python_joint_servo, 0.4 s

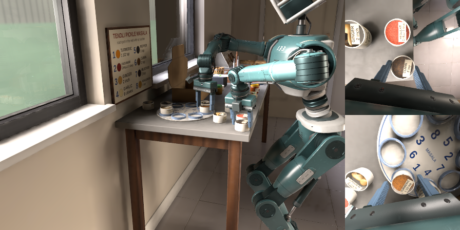R joints 101 9 -104 88 -78 78 32, 440 27 44, 0 1 -100, 71 -70 0, 76. L joints 116 73 -124 134 -77 72 -65, 293 234 32, -13 -23 -97, -87 50 0, 57. Torso joints 322. Base. Camera 449 1401 431, 10 -95 -30, -99 -10 -3
right.servo_j([1.761, 0.150, -1.820, 1.539, -1.370, 1.355, 0.552])
right.gripper.move(0.076)
left.servo_j([2.023, 1.281, -2.161, 2.336, -1.345, 1.251, -1.134])
left.gripper.move(0.057)
torso.move(0.322)
base.move(0.000, 0.000, 0.000)

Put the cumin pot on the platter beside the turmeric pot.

right.servo_j([1.815, 0.169, -1.778, 1.565, -1.324, 1.406, 0.559])
left.servo_j([2.060, 1.291, -2.122, 2.340, -1.292, 1.303, -1.130])
left.gripper.move(0.052)
